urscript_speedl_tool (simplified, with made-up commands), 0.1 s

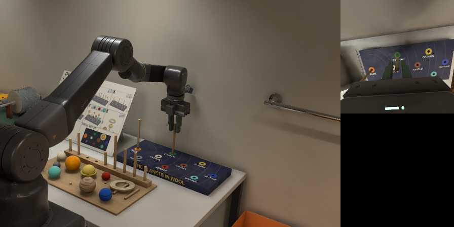R 62 592 1482, 5 100 7, 83 0 -56, 22. Base. Camera 731, 2 34 94, 100 -7 0

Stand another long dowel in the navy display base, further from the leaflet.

speedl(in_tool([0.000, -0.003, -0.015, 0.00, 0.00, 0.00]), a=5)
rq_move(195)
set_base([0.000, 0.000, 0.00])
